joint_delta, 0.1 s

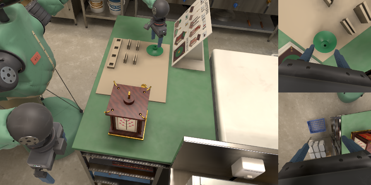R joints 24 119 -5 110 122 -99 15, 492 -627 277, 0 0 -100, 0 100 0, 110. L joints 123 38 -119 101 114 -79 82, 781 170 81, 0 0 -100, -48 88 0, 66. Torso joints 474. Base. Camera 718 -836 896, -1 61 -80, 100 7 4

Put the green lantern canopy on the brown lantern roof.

L494502499504493506503500 B500500500
